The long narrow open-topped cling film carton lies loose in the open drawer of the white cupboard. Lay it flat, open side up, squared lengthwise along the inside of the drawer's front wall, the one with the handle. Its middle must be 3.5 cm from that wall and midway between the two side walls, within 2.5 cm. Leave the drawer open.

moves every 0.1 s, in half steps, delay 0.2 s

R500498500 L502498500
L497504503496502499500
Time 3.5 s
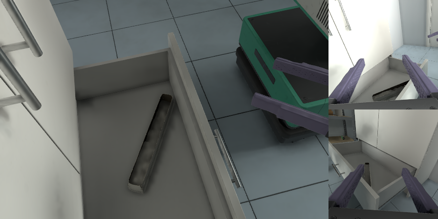C555 R500607430452517414413499549080e584642493 L532581318416507553554513583080e607636319

L491516510491504496500
L481532518483510494500
L471548526474514489500
L459564533465518485500
L447576538457522481500
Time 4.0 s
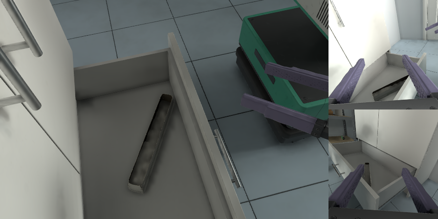C555 R499607430452517414413499549080e584642493 L528588322420518557560520577080e607634317

L441584539453522480500
L439586538452522480500e466464481
L439586538452522480500e452464488
L437586538452522480500e444464494
L436586533452520480500e435466502
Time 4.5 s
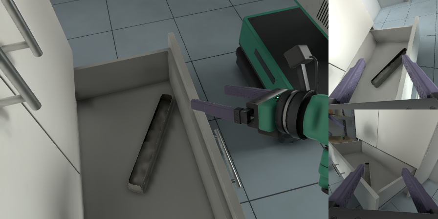C555 R499607430452517414413499549080e584642493 L512611332440557557579534550080e599625311

L436584533452520480500e428470515
L440584532451520482500e425472527
L443582531451520482500
L445580530451520483500
R502500500 L449580530451520483500
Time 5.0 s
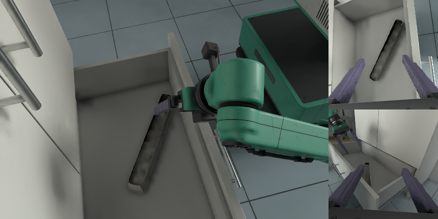C555 R499607430452517414413499549080e584642493 L495634341464587534593532517080e580617316

L455580530451520483500
L460580527451520483500
L467576525450520485500
L475572525452522486500
L484562523458520487500
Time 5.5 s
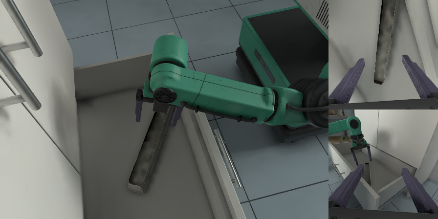C555 R500608430452517414413499549080e584642493 L484657348483599496598516487080e563610333

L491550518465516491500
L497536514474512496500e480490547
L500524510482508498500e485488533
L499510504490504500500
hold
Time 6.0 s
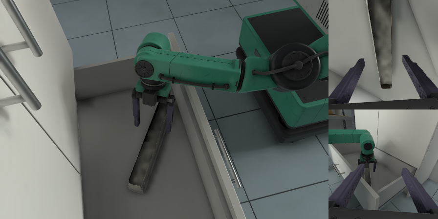C555 R500608431452517414413499549080e584642493 L482670352490594469596501471080e556606348

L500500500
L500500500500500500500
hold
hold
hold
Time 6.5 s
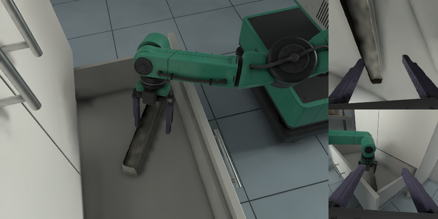C555 R500608431452517414413499549080e584642493 L482670353490594467596500470080e556606349

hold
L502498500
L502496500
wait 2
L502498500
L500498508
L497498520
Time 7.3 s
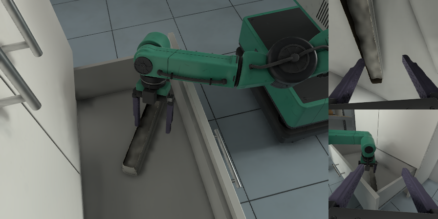C555 R500608431452517414413499549080e584642493 L482670353490594467596500470080e556606348

L491496535503500505500
L487498544506500510500
L484508546507500514500
L483520535508498517500
L485532517
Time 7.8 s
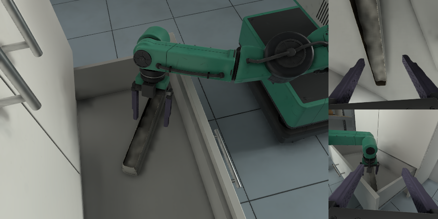C555 R500608431452517414413499549080e584642493 L479670361486594469595505471080e555606353

L489538501
L493536494
L494530490
L494522492
L495512495
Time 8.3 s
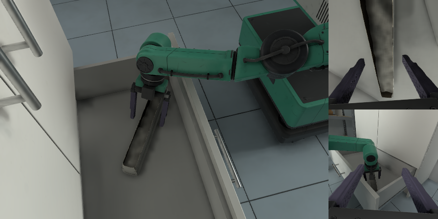C555 R500608431452517414413499549080e584642493 L476679363481594472595511472080e555607358

L499504498
hold
hold
L502498500500500502460
L502498500500500502460
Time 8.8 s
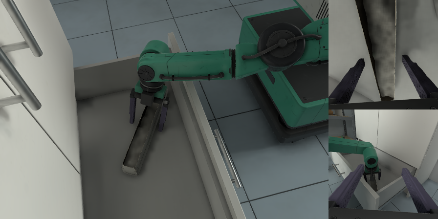C555 R500608431452517414413499549080e584642493 L475682362480594472595512472080e555607361

L500500498502500500460
L500498500502500500476
L502498500500500500500
hold
hold
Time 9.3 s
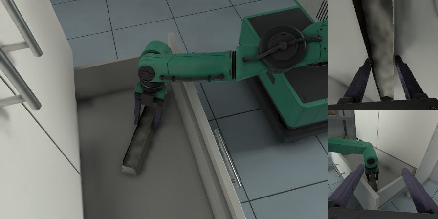C555 R500608431452517414413499549080e584642493 L475682362480594472595512472049e555607359

hold
L501490496
L505478487500498500500
L517462467500490498500
L530454446501482496500
L538460431500472494500
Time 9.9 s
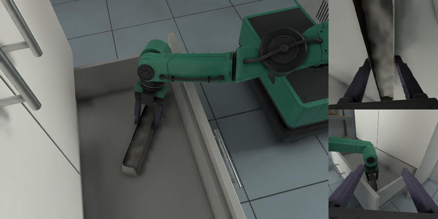C555 R500608431452517414413499549080e584642493 L477678359481594472596512475049e556608353

L542472424498466491500
L544482422499462489500
L544490422500462490500
L549494420500464492500
L552498418500468494500
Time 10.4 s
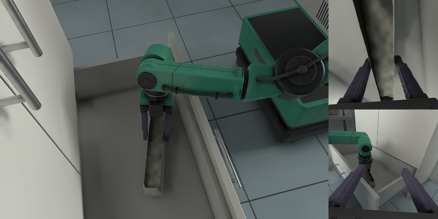C555 R500608431452517414413499549080e584642493 L487672341496595468600505502049e559607340

L546500431500478494500
L538502448499488496500
L527500466
L516498479
L508498492
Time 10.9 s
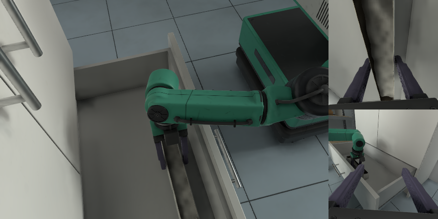C555 R500608430452517414413499549080e584642493 L498673323507595468597500522049e565609328

hold
hold
hold
L505504497
L509512496
L512522495
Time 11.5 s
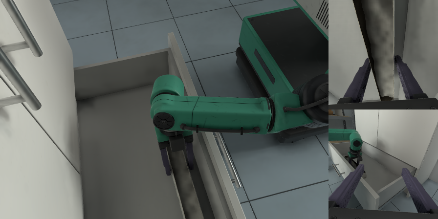C555 R500608430452517414413499549080e584642493 L500673322507595469597500522049e566609327

L512526495
L509528496
L504524499
L502516500
L500508500
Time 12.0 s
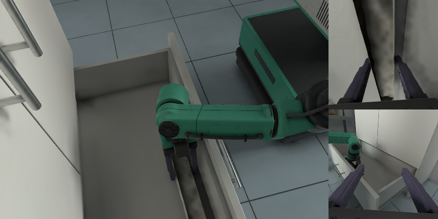C555 R500608430452517414413499549080e584642493 L502680320507595469597500522049e568612326

L500502500
hold
hold
L500498500
hold
hold
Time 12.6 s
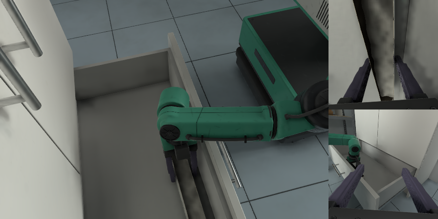C555 R500608430452517414413499549080e584642493 L502682321507595468597500522049e568613326

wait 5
L500498500500500500510
L500498500500500500507
hold
hold
L502496500
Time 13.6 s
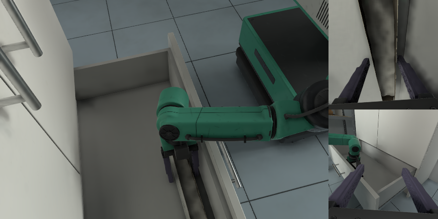C555 R500608430452517414413499549080e584642493 L502681320507595468597500522056e568612326

L501490502
L501478504
L498458508
L497440512
L495424513
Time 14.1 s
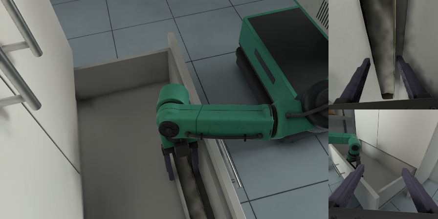C555 R500608430452517414413499549080e584642493 L502677322507595468597500522056e568611325

L490414516500500502500
L483404516498500508500
L480400515497500514524
L478406513496500517500
L477420511495500519500
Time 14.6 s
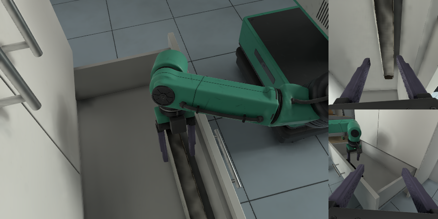C555 R500608430452517414413499549080e584642493 L498653326501594467597506522056e566602324

L482442508496500516500
L488464505498500510500
L494484500499500506500e498488500
L498494500
hold
